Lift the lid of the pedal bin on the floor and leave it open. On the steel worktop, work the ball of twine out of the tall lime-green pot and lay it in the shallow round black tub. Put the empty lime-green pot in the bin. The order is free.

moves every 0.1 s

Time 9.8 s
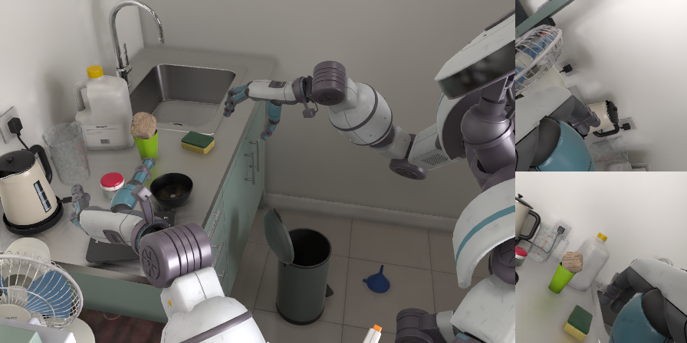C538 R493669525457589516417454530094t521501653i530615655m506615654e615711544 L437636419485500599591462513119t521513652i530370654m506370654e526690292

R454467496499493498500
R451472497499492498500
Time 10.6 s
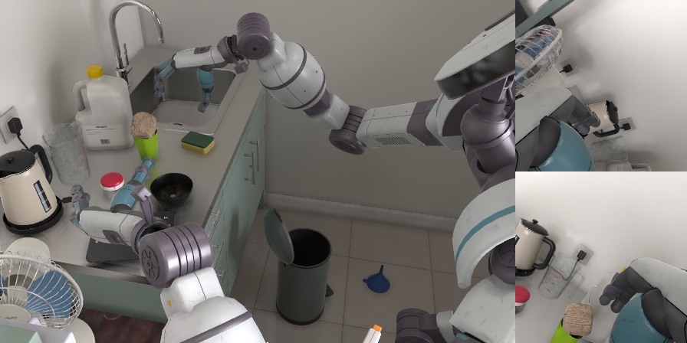C538 R451651523465594504407465510094t521501653i530615655m506615654e569690546 L437636419485500599591462513119t521513652i530370654m506370654e526690292

R450498501499492498500
R458500502500493498500
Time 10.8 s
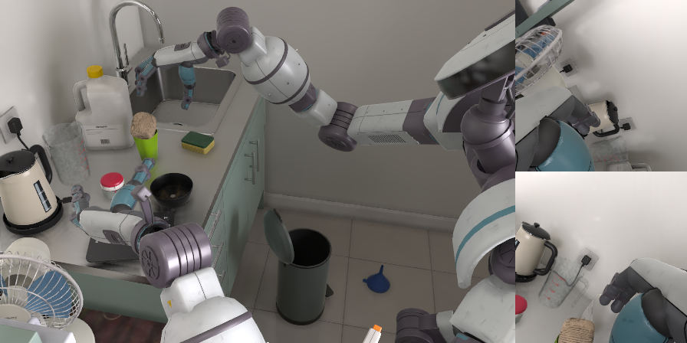C538 R440650523468595502406468505094t521501653i530615655m506615654e561686543 L437636419485500599591462513119t521513652i530370654m506370654e526690292

R471501501500495499500
R481502501
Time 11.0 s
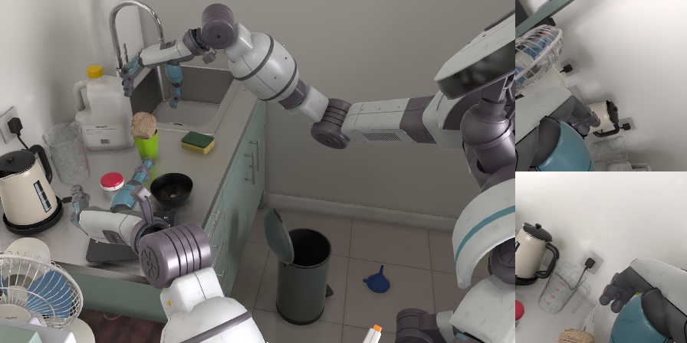C538 R433650524470595501405470501094t521501653i530615655m506615654e557683542 L437636419486500599591462513119t521513652i530370654m506370654e526690292

R491502500500499501500
hold
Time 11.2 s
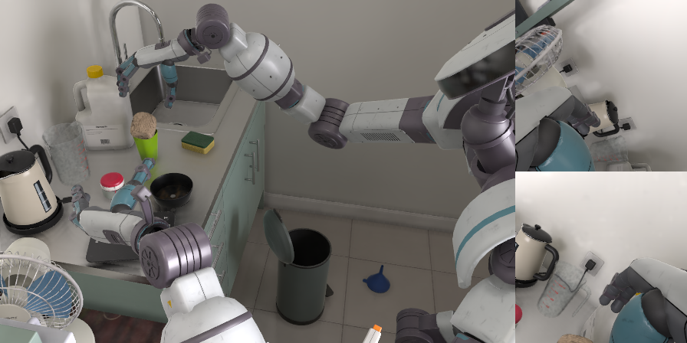C538 R431650524469595500405469501094t521501653i530615655m506615654e555682541 L437636419486500599591462513119t521513652i530370654m506370654e526690292

hold
hold
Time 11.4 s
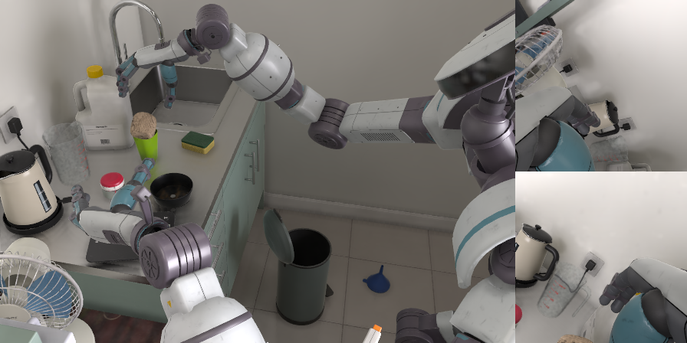C538 R431650523469595500405469500094t521501653i530615655m506615654e555683541 L437636419486500599591462513119t521513652i530370654m506370654e526690292

hold
hold
R500501501
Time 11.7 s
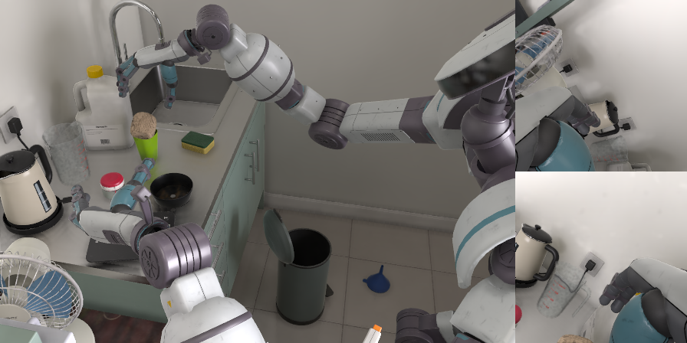C538 R431651524469595500405469501094t521501653i530615655m506615654e555683541 L437636419486500599591462513119t521513652i530370654m506370654e526690292

hold
hold
hold
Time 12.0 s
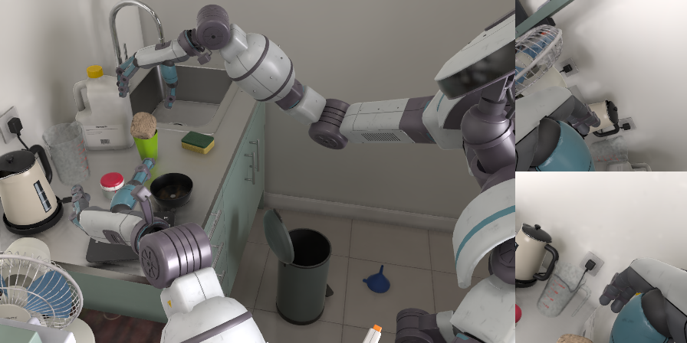C538 R431651524469595500405469501094t521501653i530615655m506615654e556683541 L437636419486500599591462513119t521513652i530370654m506370654e526690292

R499506499t500503500i500496500m500496500
R498512499499501500500t500505500i500495500m500495500
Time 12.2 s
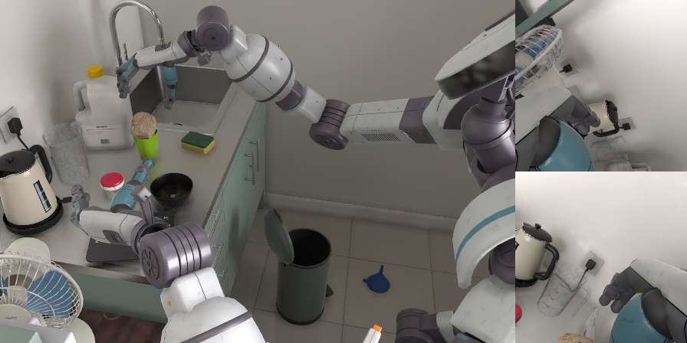C538 R431652524469595500405469501091t521502653i530613655m506613654e556683541 L437636419486500599591462513119t521513652i530370654m506370654e526690292

R496520498499503500500i500495500m500495500
R495525499500503501500t500504500i500495500m500495500
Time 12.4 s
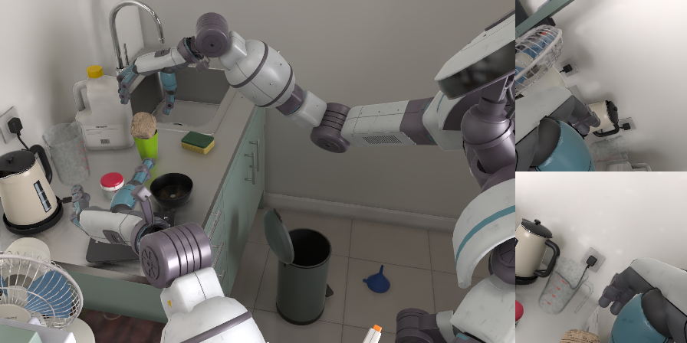C538 R430657523469595500405469503085t521505653i530610655m506610654e557685540 L437636419486500599591462513119t521513652i530370654m506370654e526690292

R494525498500502501500t501500500i500499500m500499500
R494523499500501500500t500508500i500494500m500497500
